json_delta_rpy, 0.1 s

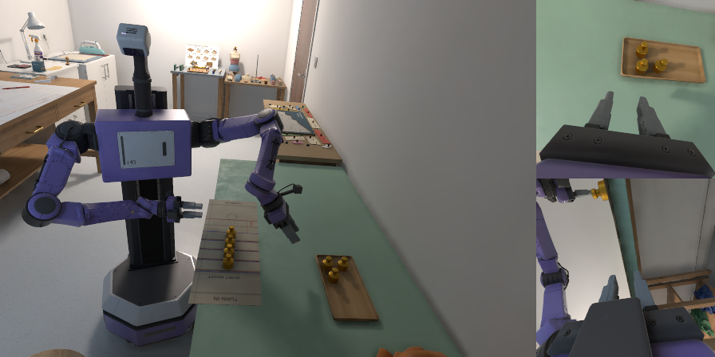R 267 172 1, 32 95 0, 0 0 -100, 30. L 613 408 99, 24 55 -80, 92 -40 0, 43. Base. Camera 1341 -47 715, -81 38 -45, 37 92 11

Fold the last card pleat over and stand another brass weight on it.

{"left": {"position": {"x": 15.2, "y": 16.8, "z": 0.6}, "rotation": {"roll": 0.0, "pitch": 0.0, "yaw": 0.7}}}
